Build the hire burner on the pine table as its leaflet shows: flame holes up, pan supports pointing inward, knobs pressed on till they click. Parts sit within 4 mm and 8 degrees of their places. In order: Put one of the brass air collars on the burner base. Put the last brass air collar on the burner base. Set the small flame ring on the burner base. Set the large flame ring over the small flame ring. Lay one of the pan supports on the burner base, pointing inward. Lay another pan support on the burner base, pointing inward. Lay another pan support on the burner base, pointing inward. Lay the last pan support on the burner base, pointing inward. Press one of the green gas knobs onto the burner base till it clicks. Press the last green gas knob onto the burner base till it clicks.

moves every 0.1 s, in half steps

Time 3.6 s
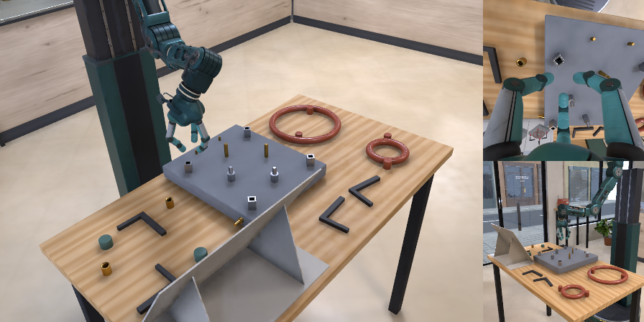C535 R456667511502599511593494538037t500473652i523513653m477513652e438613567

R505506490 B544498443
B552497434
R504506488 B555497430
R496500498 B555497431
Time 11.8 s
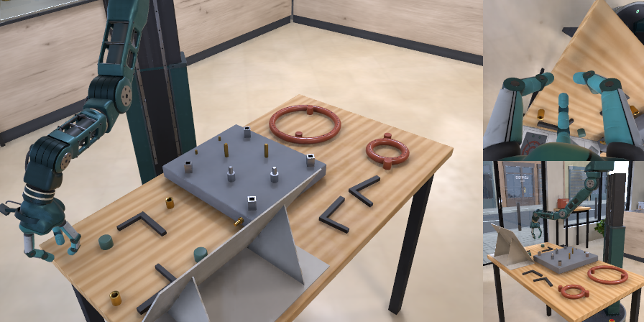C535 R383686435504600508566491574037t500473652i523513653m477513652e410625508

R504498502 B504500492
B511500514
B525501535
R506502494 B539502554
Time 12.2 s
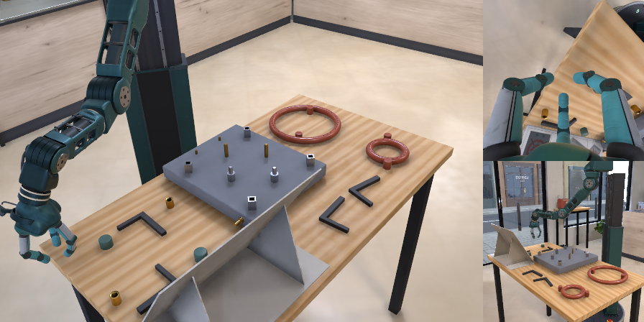C535 R384685433504600507566492574037t500473652i523513653m477513652e412625503

R509506487503500501500 B544503564
B542503561
B532502548
R497494511 B517501527
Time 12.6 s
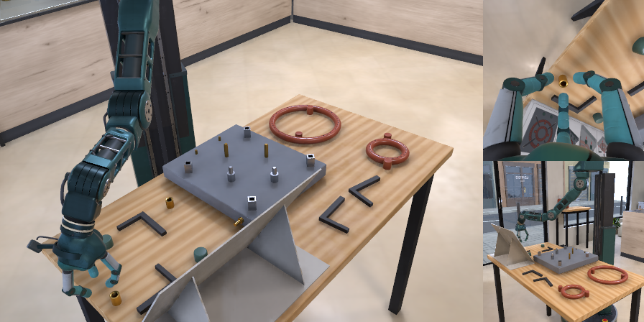C535 R416686409502600510553491584037t500473652i523513653m477513652e429624486

hold
R490494511
hold
hold
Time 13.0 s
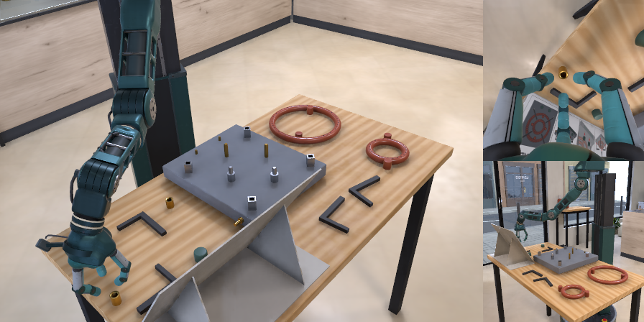C535 R418685410502600509551492585037t500473652i523513653m477513652e430624485

hold
hold
hold
R498496504
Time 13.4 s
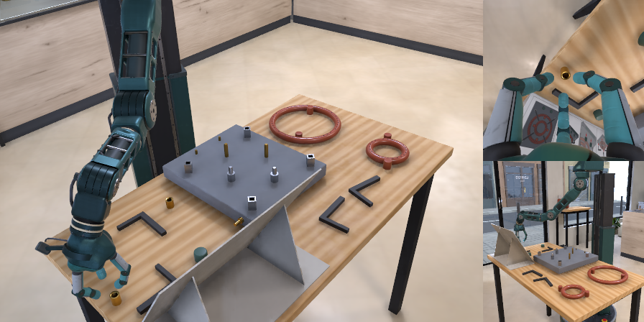C535 R418686409502600509552491585037t500473652i523513653m477513652e430624485

hold
hold
R506498501497502502500
R510496505492502503500
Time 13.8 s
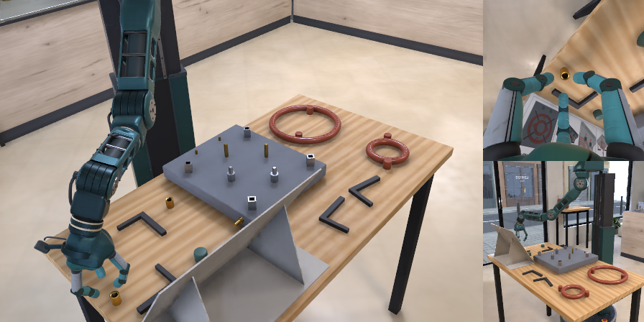C535 R418685409502600508552492585037t500473652i523513653m477513652e430625486

R512504511489502502500
R513518513488504503500
R509526511
R505524504
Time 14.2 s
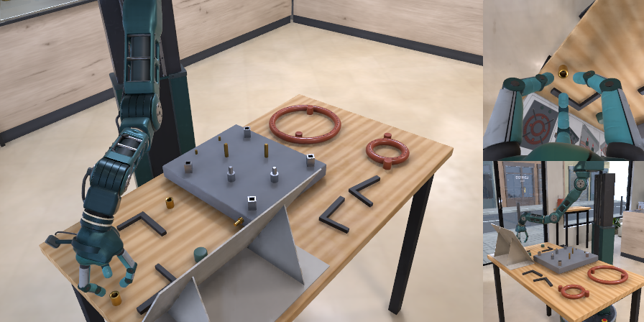C535 R420688411500600501554499584037t500473652i523513653m477513652e432630492

R501514497498500501500
hold
hold
R499500503
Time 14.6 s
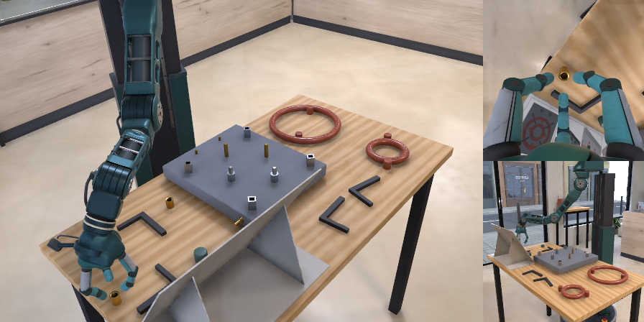C535 R420690411500600500554500584037t500473652i523513653m477513652e432631492

hold
hold
R503518501502500499500
R506534501
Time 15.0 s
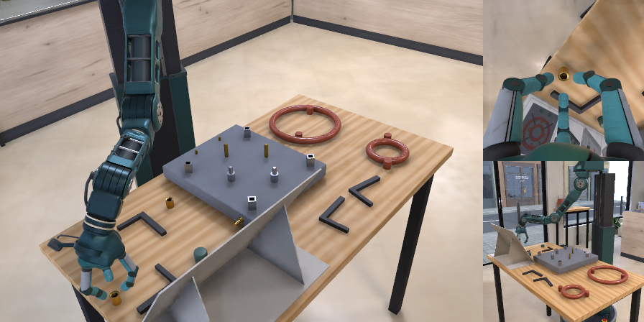C535 R420691411500600500554500584037t500473652i523513653m477513652e432631492

R503542501
R502538499
R500528500
R500518500
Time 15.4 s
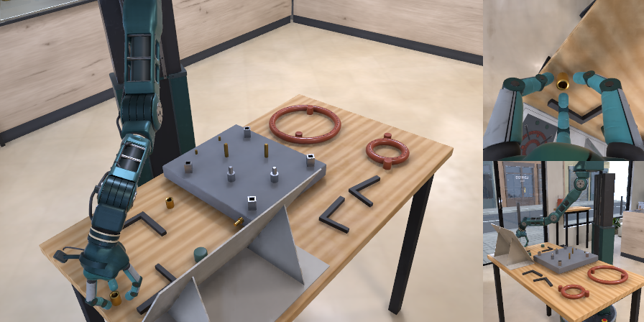C535 R421699411500600501554499584037t500473652i523513653m477513652e432630491

hold
hold
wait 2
Rt500502500i497499500m502499500
Rt500508500i493496500m507496500
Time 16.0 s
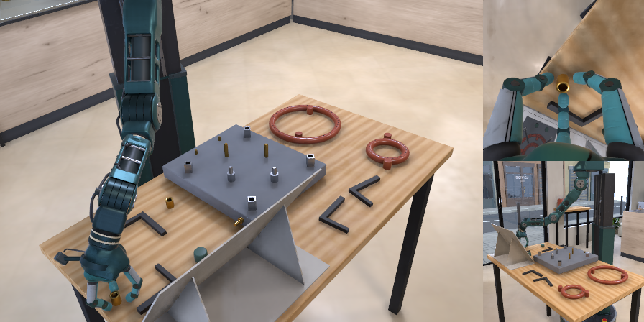C535 R421700411500600500554499584036t500474652i523513653m477513652e432630491

Rt500503500i496498499m503498499
Rt500511496i485491493m515491493
Rt500503500i497498500m503498500
Rt500503501i501501502
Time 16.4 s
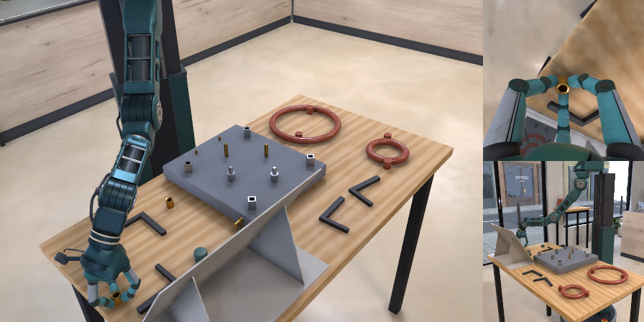C535 R421700411500600500554499584018t500481651i514508650m486508650e432630491

Rt500504498i495497498m505497498
Rt500515492i480489487m519489488
R502496499t500520488i474485481m525486482
R506474501
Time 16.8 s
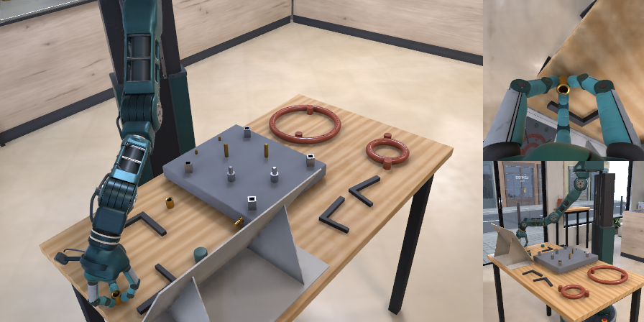C535 R421700411500600501554499584015t500483650i514508650m486508650e432630491

R517452504501496502500t500520489i475485482m525486482
R557450516505490504500t500520488i474485481m525485481
R601460529508482505500t500523486i471483478m528484478
R624472540506480506500
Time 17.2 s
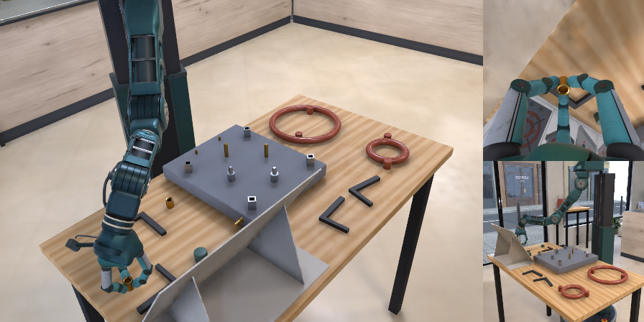C535 R432690415498600503548498588015t500484650i514508650m487508650e437632494

R627480545503480505500
R623484553502480503500
R620484557499482503500
R618484561497484502500
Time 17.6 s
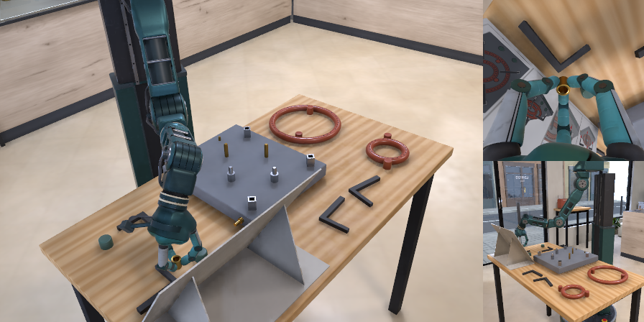C535 R454687424494600503537499593014t500484650i513508650m487508650e447637503

R617484566497484502500
R613482571497484502500
R610480575494482501500
R605478581494482501500
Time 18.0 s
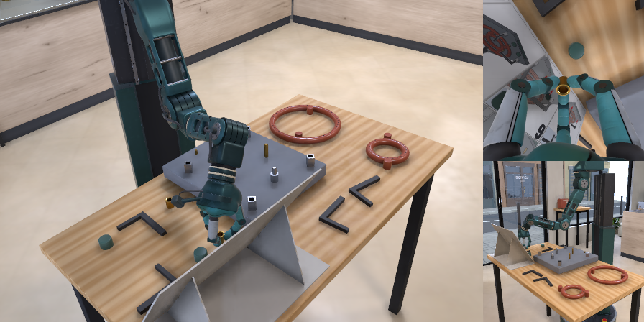C535 R481683440492600498524504597014t500484650i513508650m487508650e455640513

R599476587496480500500
R592474594498478501500
R585474598500474500500
R574474607500472500500
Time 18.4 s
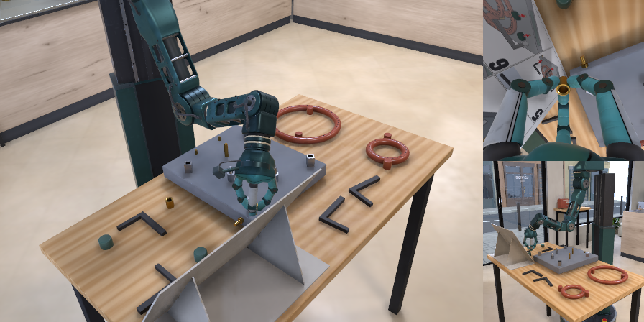C535 R500677459492599493509507599014t500484650i513508650m487508650e459642523

R562474614502470499500
R547476621504466500500
R535478624506464499500
R523480627508462497500
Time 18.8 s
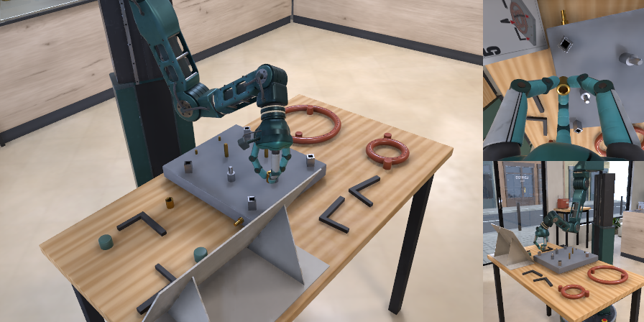C535 R510672484494600493485506599014t500484650i513508650m487508650e458645533

R513484631508464497500
R503488633510464496500
R496492632510466496500
R488498632510468496500
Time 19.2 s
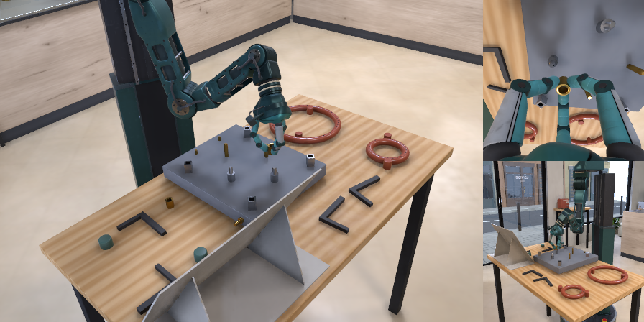C535 R511670512498600496461503592014t500484650i513508650m487508650e451647542

R486506624510470496500
R489518585508480497500
R495524541
R499520513
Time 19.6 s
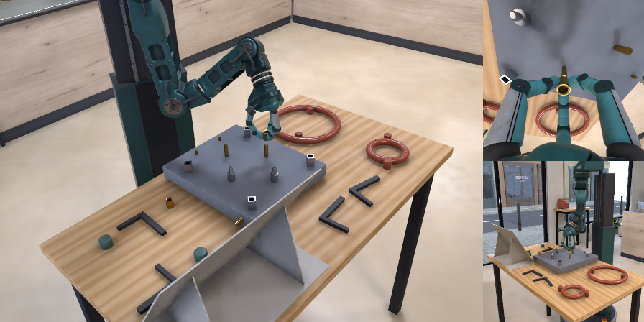C535 R509672530500600500448500585014t500484650i513508650m487508650e443649545

R499508503502500499500
R500502500
hold
hold
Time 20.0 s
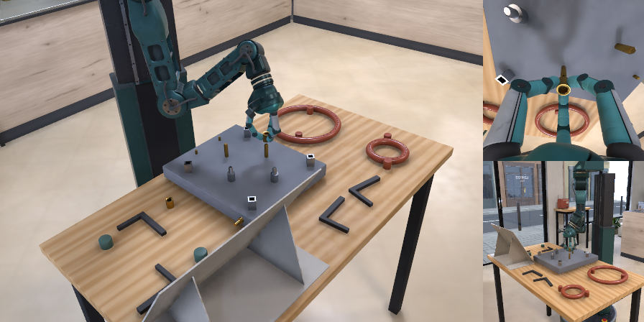C535 R509674530500600500448500585014t500484650i513508650m487508650e442649545

R499502498
R501506497i472483478m527483478
R498508497i472483478m527483478
R498508497i472483478m527483478
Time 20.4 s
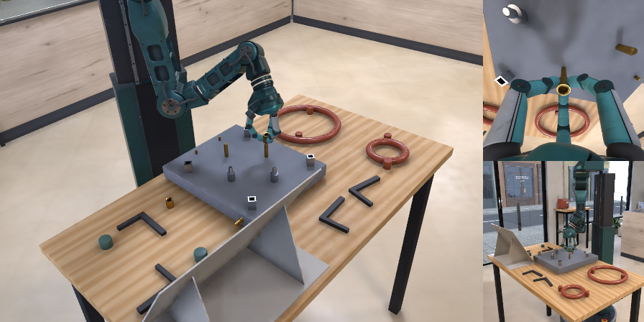C535 R509675530500600500448500585014t500484650i513508650m487508650e442649545

R499508498i472483478m527483478
R500508500i472483478m527483478
R500512500i472483478m527483478
R500516500i472483478m527483478
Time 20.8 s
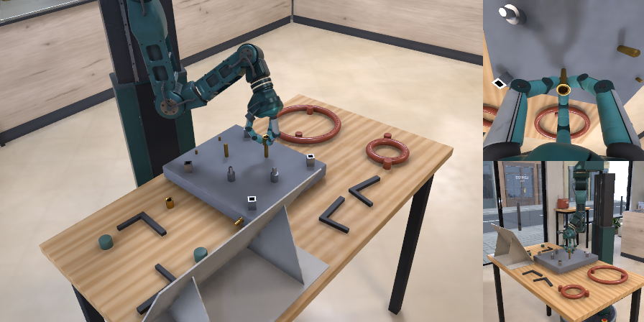C535 R509677530500600500448500585014t500484650i513508650m487508650e441649545

R500524500i472483478m527483478
R498530501i472483478m527483478
R500534500500498500500i472483478m527483478
R500534500i472483478m527483478
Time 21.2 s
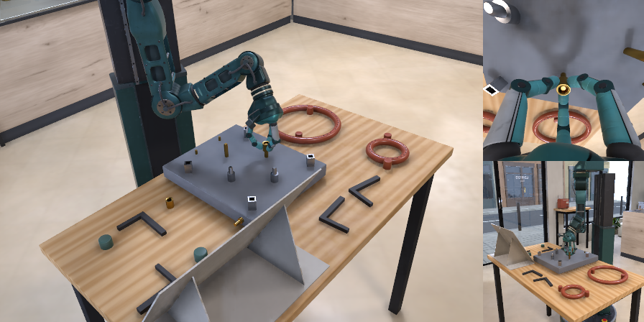C535 R509682530500600500447500585014t500484650i513508650m487508650e438649545

R500532500500500500500i472483478m527482478
R498524501i472483478m527482478
R500512500i472483478m527482478
Ri472483478m527482478
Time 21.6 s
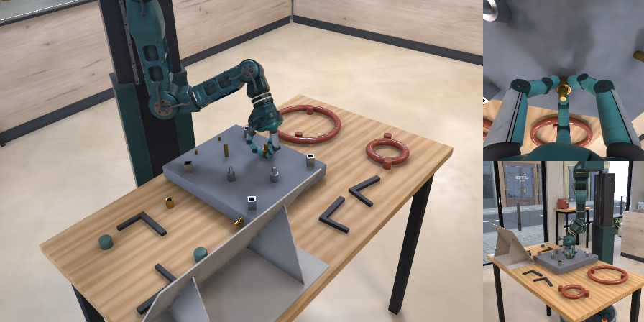C535 R509688530500600500447500585014t500484650i513508650m487508650e436649545

Ri472483478m527482478
Ri472483478m527482478
R500500500t500517490i478486485m521486485
Rt500506497i492495496m508495496
R500502500t500499500i501500500m499500500
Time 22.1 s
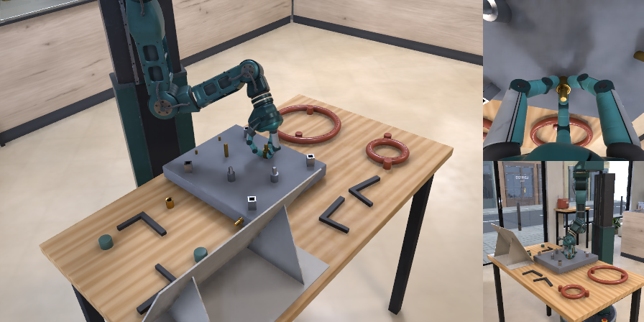C535 R509688530500600500447500585015t500483650i514508650m487508650e436649545

Rt500499500
Rt500498500i501501500m499501500
R500496500t500498500i501501500m499501500
R500488500t500496500i503502500m497502500
R499466498
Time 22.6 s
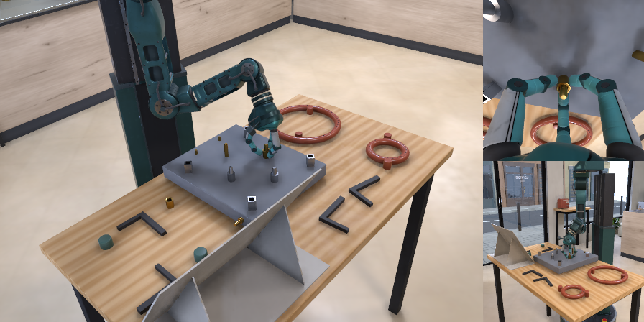C535 R509686530500600500447500585023t500479651i517510651m483510650e436649545

R496446493500502500500t500498500i503502500m497502500
R482430467500512504500t500498501i504502501m496502501
R464428435503526508500t500497501i504502501
R450446409504536510500t500496502m496502502
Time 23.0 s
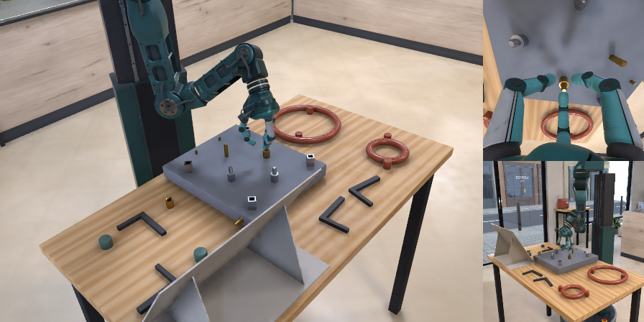C535 R504672521498600502458497591031t500476651i521512651m479512651e441649544

R440468393502542511500t500497501i502501501
R435484388503546512500i502501501
R433490386503546512500
R433494386501546513500
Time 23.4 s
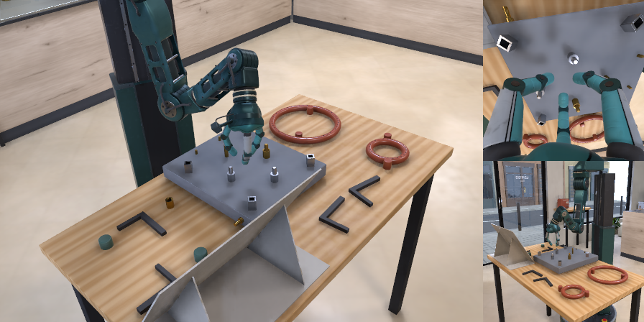C535 R492669501492600506485493599035t500474652i523513652m477513652e446648539

R433494386499544513500
R433494386500544512500
R433494389500542512500
R442496404500536512500
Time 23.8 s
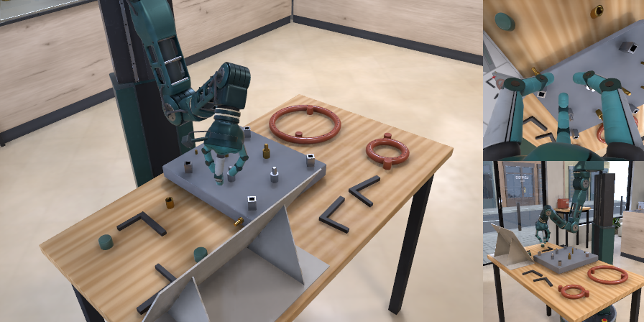C535 R479667478487599511516492598036t500474652i523513652m477513652e451646528

R456498426499528510500
R474498458499516506500
hold
hold
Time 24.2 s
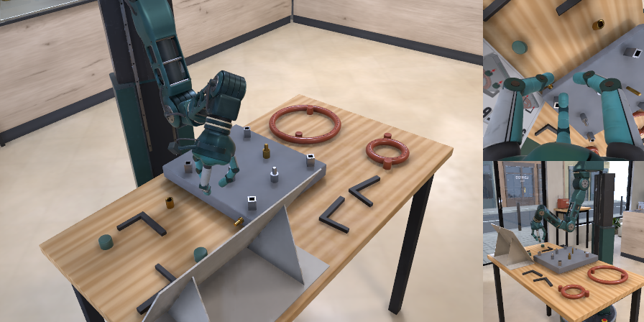C535 R473667468484598513529492595036t500474652i523513652m477513652e452644522

hold
hold
B499500500
B492500500
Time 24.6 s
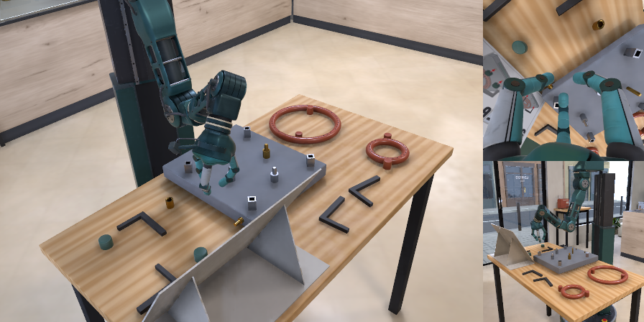C535 R473667468484598512529493595036t500474652i523513652m477513652e452644522

R500500500 B482500501
B476500505
B483500510
B489499515
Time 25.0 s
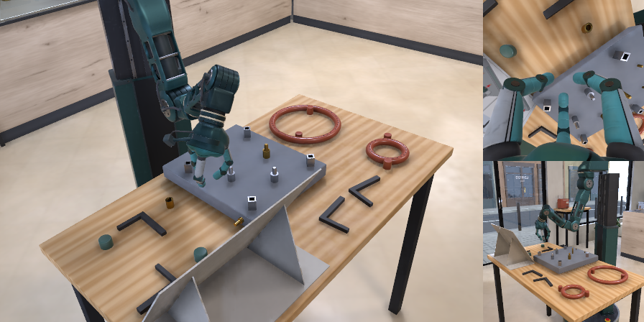C535 R469666477485598512529493595036t500474652i523513652m477513652e449644529

B487499522
B475499535
R502500499 B463498553
B453496569
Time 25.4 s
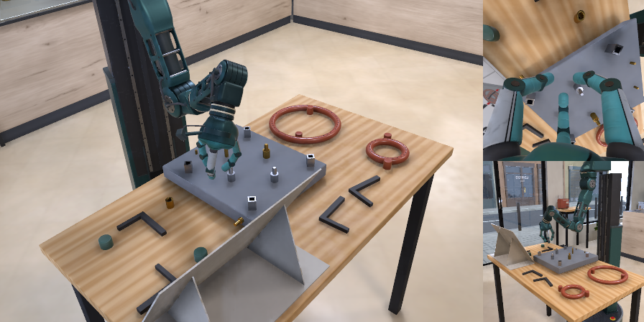C535 R474668485483598512522492597036t500474652i523513652m477513652e449644539

B447495578
R498496508 B444495579
B445495576
B448495571
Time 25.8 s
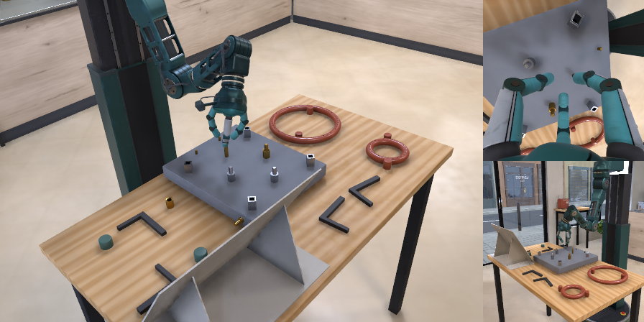C535 R480667524481598507499493600036t500474652i523513652m477513652e445644565

B456496561
B466496546
B477497530
B488498511
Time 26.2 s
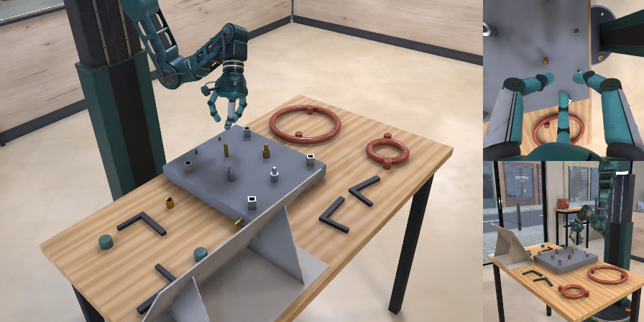C535 R480667544481598504486493599036t500474652i523513652m477513652e439644582

R503504489 B488498500
R501504490 B479498498
B469498498
B472498496
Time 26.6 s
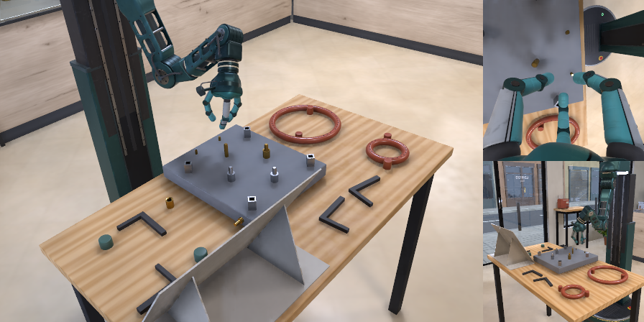C535 R476668546480598505486492599036t500474652i523513652m477513652e433644588

B484498495
hold
hold
hold
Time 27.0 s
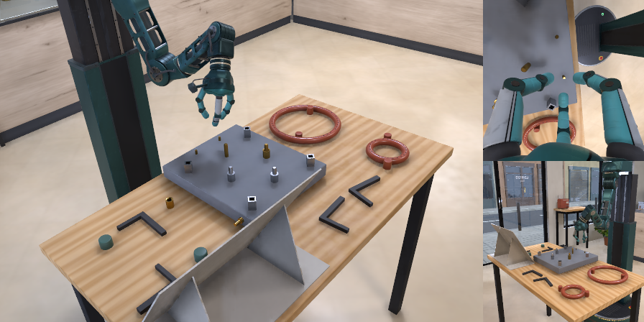C535 R471667550481598504487493599036t500474652i523513652m477513652e430644590

hold
hold
hold
hold
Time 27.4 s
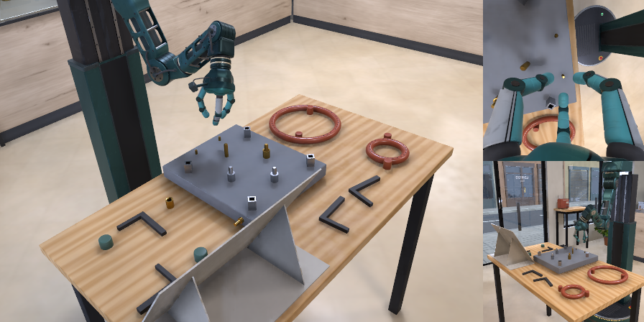C535 R471667550481598504487493599036t500474652i523513652m477513652e430644590

hold
hold
hold
R488502481497504499500 B500500500
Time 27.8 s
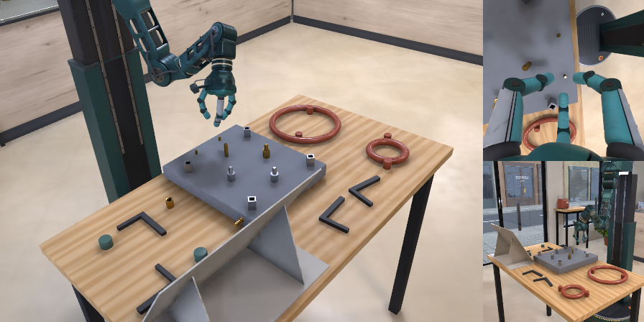C535 R472667549480598505487493599036t500474652i523513652m477513652e430644590

R477508455496510498500
R468518423494516499500
R462522401494518499500
R457522390493518497500
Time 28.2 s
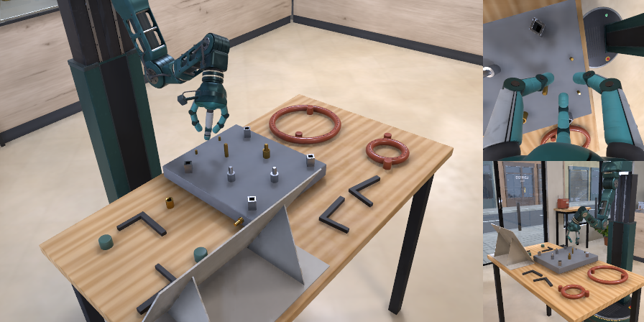C535 R465671533482598504498496600036t500474652i523513652m477513652e429643586

R453522390495518496500
R450520394496516493500
R447520396497514492500
R441524398498516489500
